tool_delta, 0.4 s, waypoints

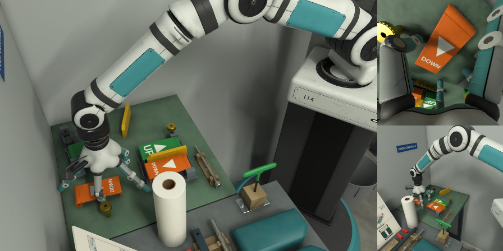R -222 733 561, 0 100 0, 2 0 100, 111, tips 0 -64 147, 113 -37 129, 37 51 147, -37 51 147, -110 -36 132. Base. Camera 754, 0 69 73, 100 0 0

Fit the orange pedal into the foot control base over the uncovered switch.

R501500500500500500484t500509500i499500500m495493500r505493500l498499498
